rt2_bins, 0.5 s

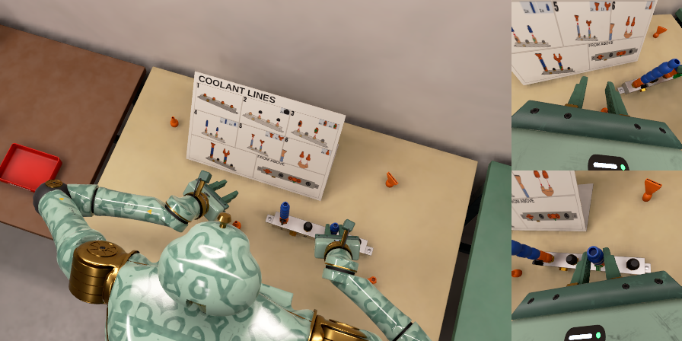R 395 -182 99, 68 18 -71, 26 -97 0, 24. L 397 119 149, 68 -34 -65, -46 -89 -1, 34. Base. Camera -109 -152 1663, 36 13 -93, 32 -95 -1

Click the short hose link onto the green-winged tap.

0 129 128 123 128 128 128 222 128 128 128 128 128 128 177 128 128 128
